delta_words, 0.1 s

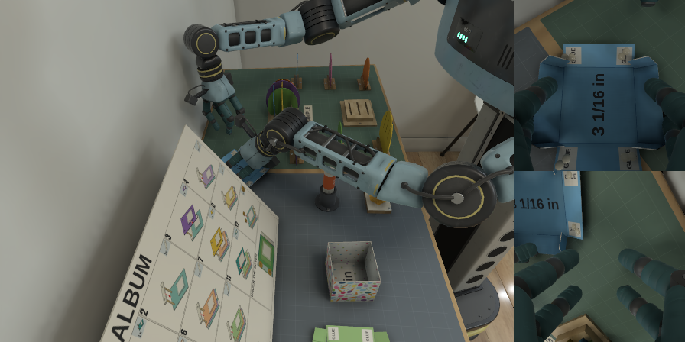R -123 529 710, 13 98 -12, -74 18 65, 32, tips 19 -24 131, 19 24 131, -19 24 131, -19 -24 131. L -80 571 601, -47 77 42, 66 0 75, 72, tips 19 45 132, 19 -43 132, -19 -68 130, -19 66 130. Base. Camera 600, -6 71 70, 100 8 0

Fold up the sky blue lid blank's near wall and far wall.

R right 0 open 1t500500499i500500500m500500500r500500500 L up 3 near 1 tipaway 2 tipleft 2 close 1t500500500i500500500m500508503r500493502 B500500500
